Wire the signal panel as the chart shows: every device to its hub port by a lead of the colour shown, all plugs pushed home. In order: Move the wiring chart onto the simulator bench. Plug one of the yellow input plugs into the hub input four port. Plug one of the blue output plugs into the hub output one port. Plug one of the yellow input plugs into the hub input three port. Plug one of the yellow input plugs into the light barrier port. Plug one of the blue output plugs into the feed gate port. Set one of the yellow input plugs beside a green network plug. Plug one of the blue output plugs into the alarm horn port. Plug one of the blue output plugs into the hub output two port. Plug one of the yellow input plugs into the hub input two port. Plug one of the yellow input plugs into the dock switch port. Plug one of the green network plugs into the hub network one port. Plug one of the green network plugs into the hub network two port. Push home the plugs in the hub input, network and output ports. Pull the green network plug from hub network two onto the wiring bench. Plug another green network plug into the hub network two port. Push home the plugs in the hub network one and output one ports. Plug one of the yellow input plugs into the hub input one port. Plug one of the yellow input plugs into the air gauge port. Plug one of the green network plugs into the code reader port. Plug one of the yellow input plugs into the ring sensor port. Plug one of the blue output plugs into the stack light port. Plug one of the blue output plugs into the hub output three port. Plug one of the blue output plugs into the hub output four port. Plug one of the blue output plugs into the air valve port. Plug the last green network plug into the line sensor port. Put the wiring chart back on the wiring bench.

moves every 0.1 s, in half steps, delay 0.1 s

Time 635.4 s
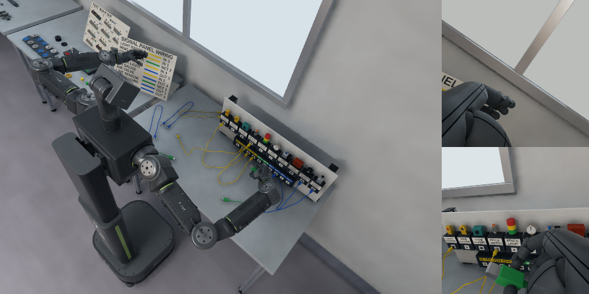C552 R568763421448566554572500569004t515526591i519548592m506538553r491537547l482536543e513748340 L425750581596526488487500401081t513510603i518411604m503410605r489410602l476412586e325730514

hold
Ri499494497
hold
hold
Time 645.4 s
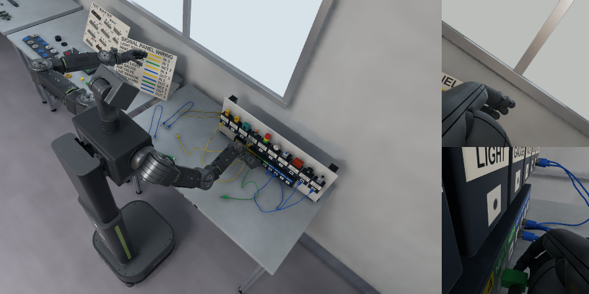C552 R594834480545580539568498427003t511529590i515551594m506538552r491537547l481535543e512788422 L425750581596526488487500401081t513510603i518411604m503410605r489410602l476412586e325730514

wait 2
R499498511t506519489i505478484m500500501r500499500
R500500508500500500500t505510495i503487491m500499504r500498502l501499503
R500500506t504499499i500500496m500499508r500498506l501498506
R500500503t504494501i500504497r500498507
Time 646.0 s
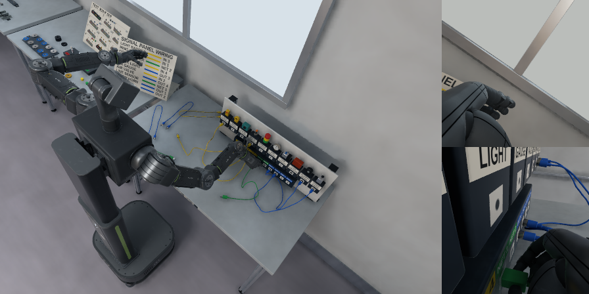C552 R594834480544580540568499427002t510529590i515551594m506537555r491535548l482534544e512788422 L425750581596526488487500401081t513510603i518411604m503410605r489410602l476412586e325730514

R500500500t505493501i500504497r500499506l500500502
R497500497i500503499m499500503r500499505l500500501
Rt504491501m499500503r500500504l500500502
Ri500500501m499500504
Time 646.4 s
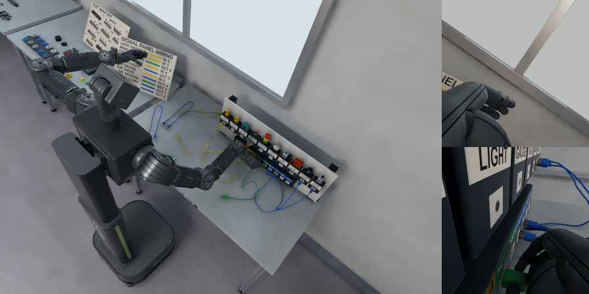C552 R594833480544580540568499427005t514528589i515556591m505537561r492533555l482533548e512788421 L425750581596526488487500401081t513510603i518411604m503410605r489410602l476412586e325730514

Rt503491502
R496498501t502491502m500500503
R490484498t502490502e505502488
R482466489t501487502i500502500e502508472
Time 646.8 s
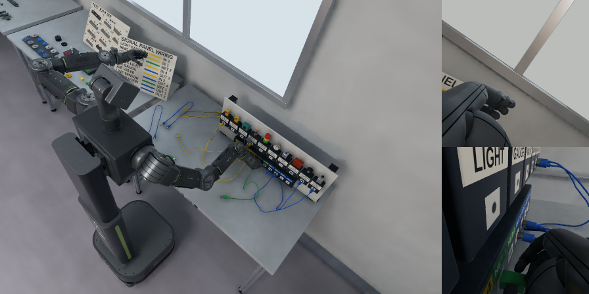C552 R594833480544580540568499427007t516526589i515556592m505536564r491533557l482533550e512789421 L425750581596526488487500401081t513510603i518411604m503410605r489410602l476412586e325730514

R463456468t500487502m501500500r500501500e495524443
R446452446t498491501m500500499r500500499e477538424
R441460434t498503500m500500498r500500498e463546426
R448470439t498507499e456542442
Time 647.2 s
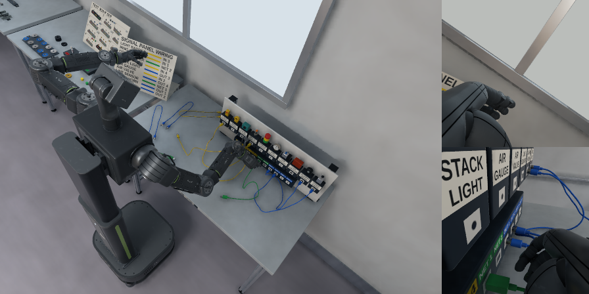C552 R588827476544580540568499427021t516513591i515558592m505536564r492534557l482533550e511791414 L424751582596526487487500401081t513510603i518411604m503410605r489410602l476412586e325730514

R466482456e466530466
Rt499504499e480516483
hold
hold
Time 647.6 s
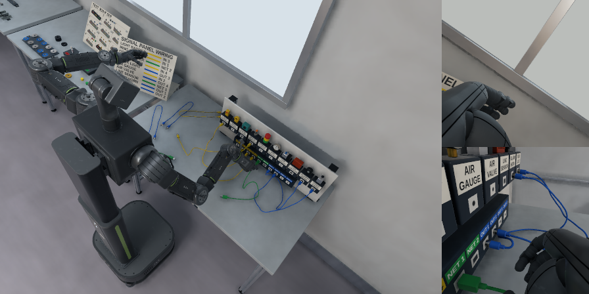C552 R583824470544580540568499427014t514520590i515558592m505536563r492534556l482533550e506797406 L425750581596526487487500401081t513510603i518411604m503410605r489410602l476412586e325730514

hold
hold
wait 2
R496470487506488495500e486512478
R493440477512476489500e471522459
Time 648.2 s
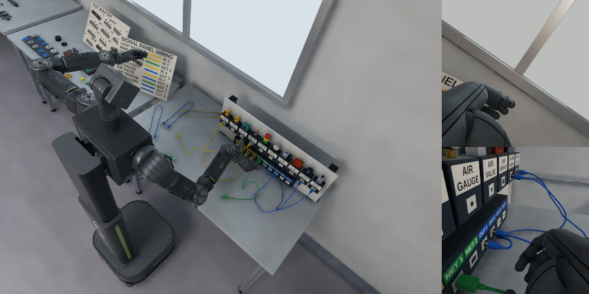C552 R583824469544580540568498427013t514521590i515558592m505536563r492534556l482533550e505797406 L425750581596526487487500401081t513510603i518411604m503410605r489410602l476412586e325730514

R491414466516466485500e465524437
R488402460521460484500e474516424
R489398458522458483500e491504412
R489396458524458484500e502492404
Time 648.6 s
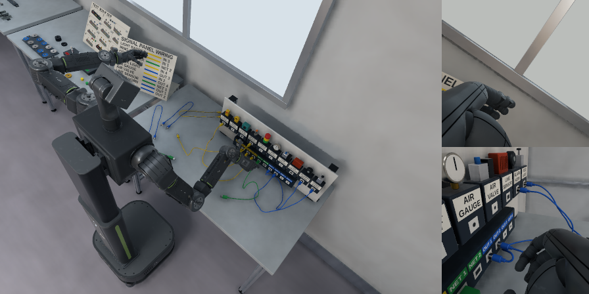C552 R581814466542575551578499437013t514521590i515558592m505536563r492534555l482533550e501800399 L425750581596526487487500401081t513510603i518411604m503410605r489410602l476412586e325730514

R489396461524458484500e511482401
R489396461525458486500
R488396463525458489500
R488396463526458490500
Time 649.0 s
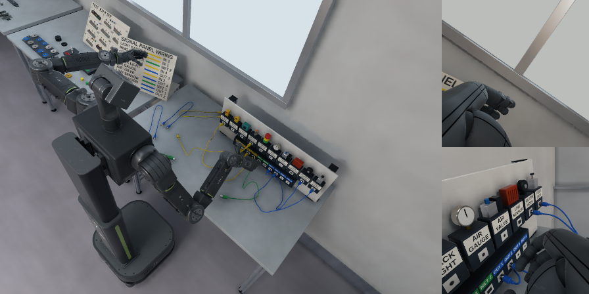C552 R580799461535565568589499455013t514521590i515558592m505536563r492534555l482533550e502798384 L425750581596526487487500401081t513510603i518411604m503410605r489410602l476412586e325730514

R488398463526456493500
R489398464527456494500
R489398464527456494500e526436409
R489398464529458496500e527430414
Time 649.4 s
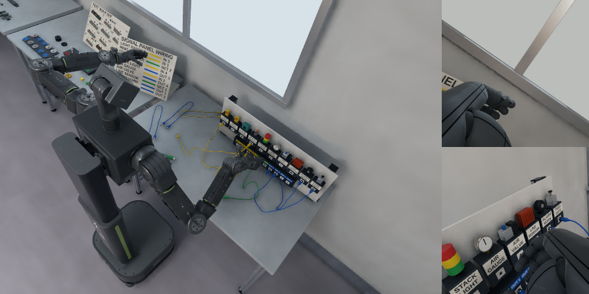C552 R578783456520554582597500476013t514521590i515558592m505536563r492534555l482533550e505792370 L425750581596526487487500401081t513510603i518411604m503410605r489410602l476412586e325730514

R489396464527458497500e526424418
R489396464527458500500e524424428
R491396466528458502500
R492400467527458503500
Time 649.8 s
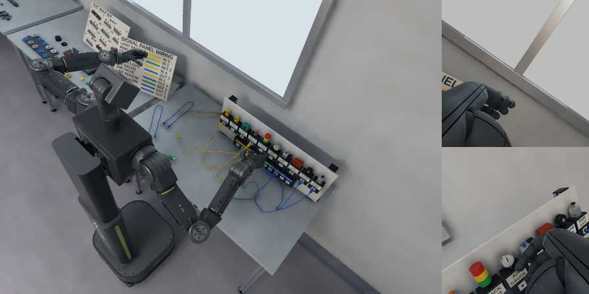C552 R575767451502541591600500498013t514521590i515558592m505536563r492534555l482533550e509782358 L425750581596526487487500401081t513510603i518411604m503410605r489410602l476412586e325730514

R493410471524464503500
R493426477521470503500
R494450484
hold
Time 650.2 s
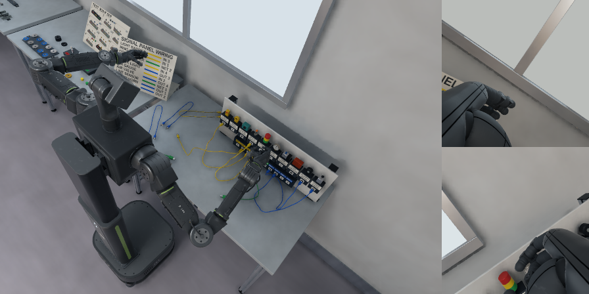C552 R574753447483530594598500518013t514521590i515558592m505536563r492534555l482533550e511773352 L425750581596526487487500401081t513510603i518411604m503410605r489410602l476412586e325730514

hold
hold
hold
hold
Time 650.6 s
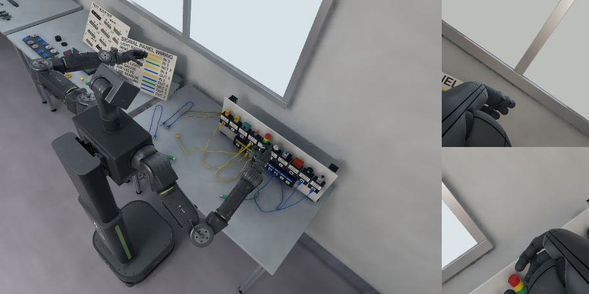C552 R573750446479526594598500522013t514521590i515558592m505536563r492534555l482533550e512773352 L425750581596526487487500401081t513510603i518411604m503410605r489410602l476412586e325730514

B500498500
B500493500
B499486500
B498477500
R505502490 B498469500
